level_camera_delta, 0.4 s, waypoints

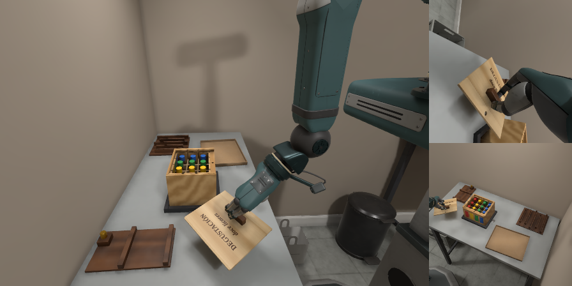R 48 357 376, -35 86 38, -73 0 -68, 2, tips 15 35 124, 16 60 125, 7 44 67. Base. Camera 1254, 0 42 91, 100 1 0

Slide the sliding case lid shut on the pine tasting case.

R520430560493523500498t501505498i501494498m500500500 B500500500
